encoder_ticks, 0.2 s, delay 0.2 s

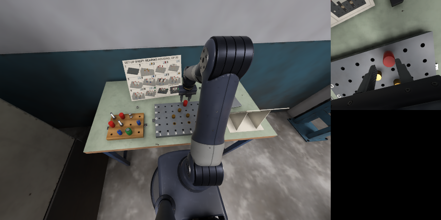R joints 4 37 90 0 53 -4, 507 -35 97, 0 0 -100, 0 -100 0, 43. Torso joints 530. Base. Head -5 55. Camera 13 147 695, 57 -5 -82, -8 -100 0
2098,2466,3068,2045,2654,2003,43,530,0,0,2048,1993,2674

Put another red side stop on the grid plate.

1974,2430,3085,2044,2675,2128,43,530,0,0,2048,1993,2674
